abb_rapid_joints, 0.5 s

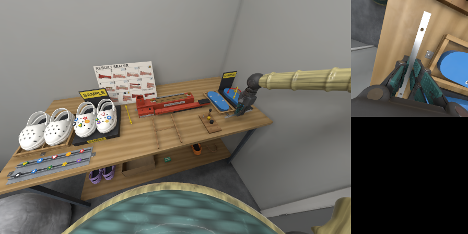R joints 127 50 36 99 -69 -64 -80, 753 -390 60, 0 0 -100, 91 41 0, 13. Torso joints 578. Base. Camera 131 4 609, 70 5 -71, 7 -100 0
MoveAbsJ [126.8,49.7,35.7,99.5,-69.1,-63.5,-80.3], vmax, fine, tool0;
g_MoveTo 13.4;
Set_torso [578.0];
Set_base [0.0,0.0,0.0];

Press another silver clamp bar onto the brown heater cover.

MoveAbsJ [127.5,41.5,39.8,98.8,-64.4,-65.4,-74.1], vmax, fine, tool0;
g_MoveTo 0.0;
